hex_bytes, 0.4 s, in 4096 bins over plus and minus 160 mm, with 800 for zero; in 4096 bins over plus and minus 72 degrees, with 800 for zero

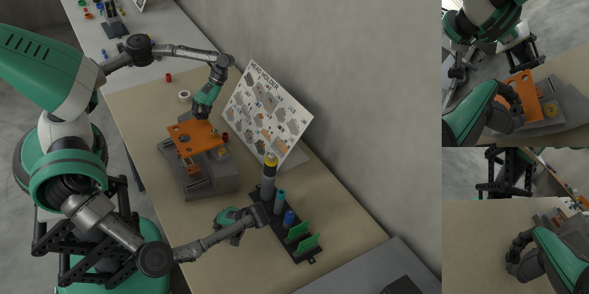R 10 1148 637, -1 100 0, -83 -1 56, 25, tips 16 27 124, 24 66 125, 6 67 125, -10 43 56, -22 42 51. L -72 946 1039, 1 100 0, 74 -1 67, 23, tips 20 -28 124, 25 -63 125, 6 -68 126, -10 -43 56, -22 -42 51. Base. Camera 1168, 0 74 67, 100 1 0

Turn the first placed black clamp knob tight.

800800800800800800E5980080080080080080080080080080080080080080080080180C80C800800800B7E8758E284380D7A281580076E8298008008008008008008007FD7FE
